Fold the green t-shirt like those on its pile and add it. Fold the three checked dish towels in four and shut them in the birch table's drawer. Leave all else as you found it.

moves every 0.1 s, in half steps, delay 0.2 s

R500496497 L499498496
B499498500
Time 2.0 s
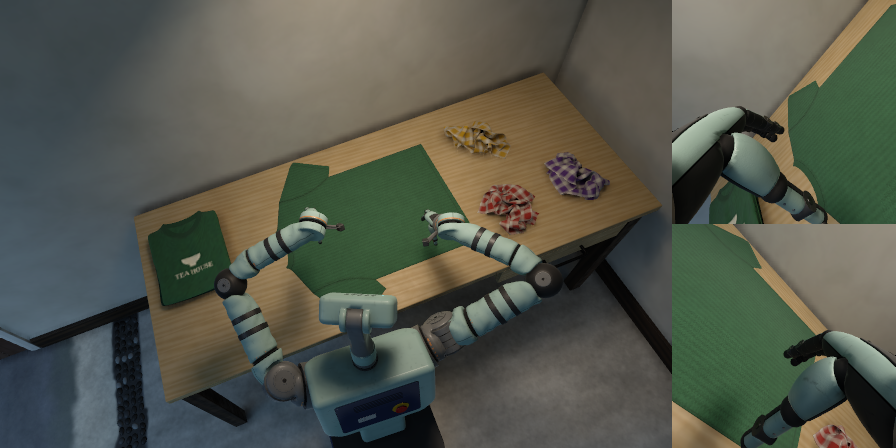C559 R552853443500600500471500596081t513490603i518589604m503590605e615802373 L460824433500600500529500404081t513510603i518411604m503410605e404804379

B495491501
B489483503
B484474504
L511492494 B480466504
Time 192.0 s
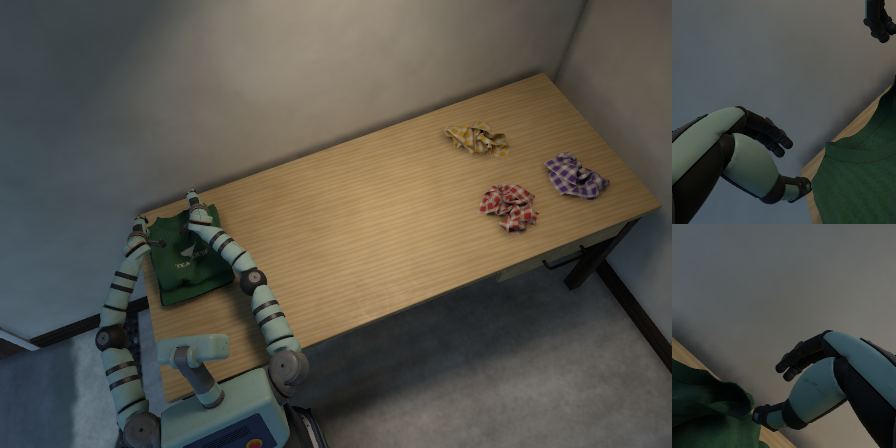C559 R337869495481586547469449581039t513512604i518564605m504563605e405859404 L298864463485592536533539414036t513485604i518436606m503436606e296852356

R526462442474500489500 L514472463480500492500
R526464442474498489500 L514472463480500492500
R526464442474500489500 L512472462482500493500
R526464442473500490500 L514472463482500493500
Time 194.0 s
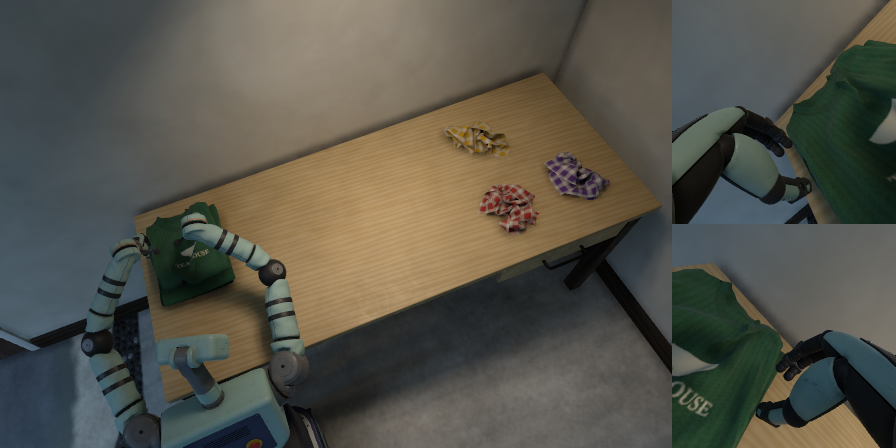C559 R355860452499600505464495593038t513514605i518564605m504564605e425855409 L310860434498600505536505407037t513485604i518436606m503436606e287846348

R517548438507500504500 L526546445509500503500
R517542443506500503500 L524542448507502501500
R515538445506500503500 L524538450506502503500
R514534446506500503500 L522534452506500503500
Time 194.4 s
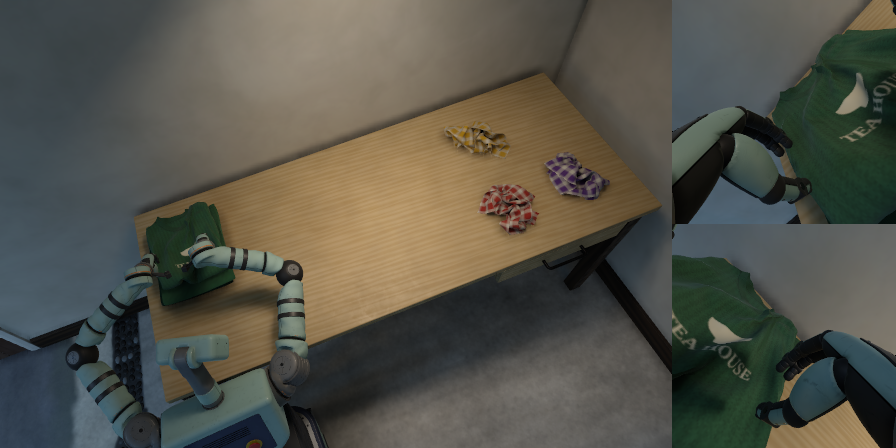C559 R358871439496599512465487593038t513514605i518564605m504564605e436861411 L315871423495599512535513407037t513485604i518435606m503435606e277850341

R515530450506500503500 L521530453506500500500
R512520465 L517520463503500500500
R506508483 L508506483
L504498496500500500500
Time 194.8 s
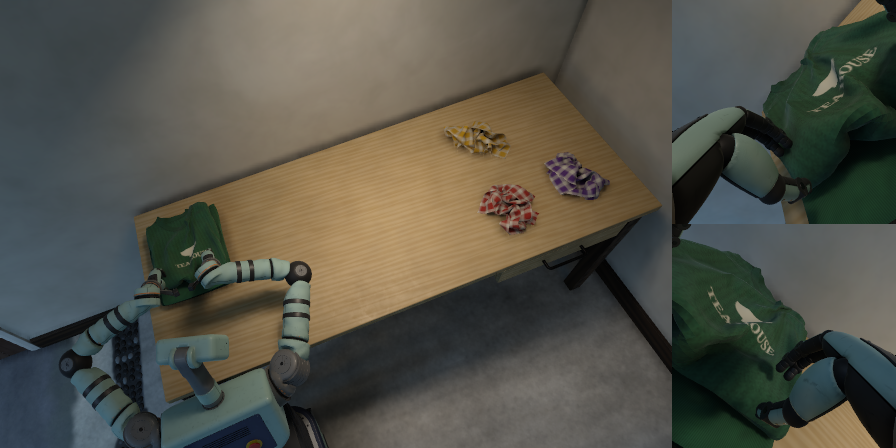C559 R361878430493598516465482592038t513514605i518564605m504564605e442863411 L319878414494598516535517408037t513485604i518435606m503435606e273851337

L501498499
hold
hold
hold
R500494500 L501496501
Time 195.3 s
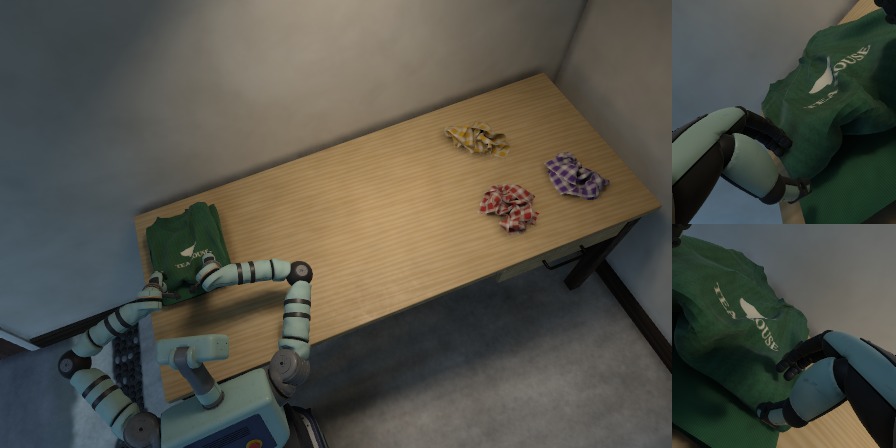C559 R361878429494599516465483592038t513514605i518564605m504564605e442863411 L320878413494598516535517408037t513485604i518435606m503435606e273851337

L500496503
hold
hold
hold
